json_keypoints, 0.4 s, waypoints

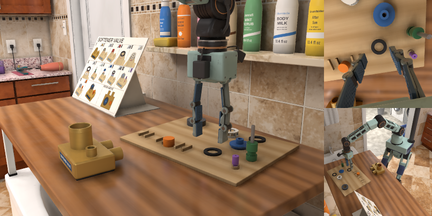R 615 -207 67, 0 1 -100, -21 -98 -1, 57. Base. Camera -39 -463 302, 83 49 -25, 50 -86 -2
{"arm": {"points": [615.4, -207.9, 187.0, 623.5, -169.0, 67.3, 607.5, -244.7, 66.7]}, "base": [0.0, 0.0, 0.000]}

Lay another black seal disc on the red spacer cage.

{"arm": {"points": [619.7, -212.0, 175.0, 628.1, -174.2, 55.0, 612.5, -250.0, 55.0]}, "base": [-0.7, 0.3, 0.001]}
